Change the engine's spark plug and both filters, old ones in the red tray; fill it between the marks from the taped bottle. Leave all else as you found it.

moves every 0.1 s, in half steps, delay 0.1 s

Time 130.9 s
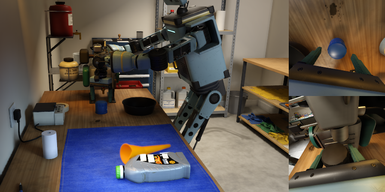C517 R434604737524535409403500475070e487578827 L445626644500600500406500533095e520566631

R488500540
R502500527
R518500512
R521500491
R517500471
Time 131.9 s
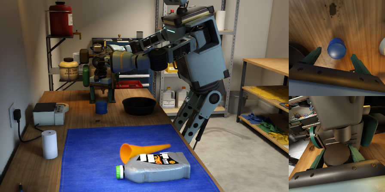C517 R435604736523535409403500475070e487579828 L445626644500600500406500533095e520566631

R488500526
R490500524
hold
hold
hold
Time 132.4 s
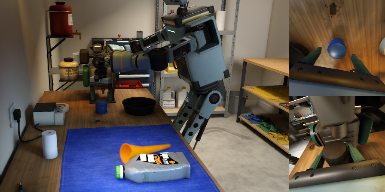C517 R433604740524535409403500475070e487578828 L445626644500600500406500533095e520566631

R492500517
R491500531
R501500529
R515500514e510498529
R519500488
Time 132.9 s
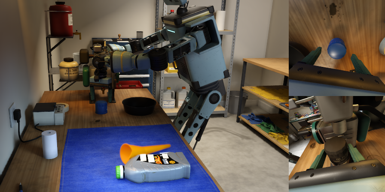C517 R433604744523535409403500475070e488578831 L444626644500600500406500533095e520566631

R517500471
R522500460
R519500461
R505500470
R491500486
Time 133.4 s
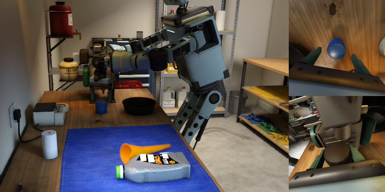C517 R435604737523535409403500476070e488578830 L444627644500600500406500533095e520566631

R484500508
R485500527
R486500540
R488500540
R501500529
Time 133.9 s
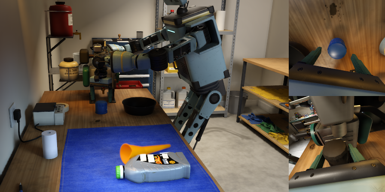C517 R433604742524535409403500475070e487577829 L445626644500600500406500533095e520566631

R518500510
R519500488
R517500471
R522500460
R518500459
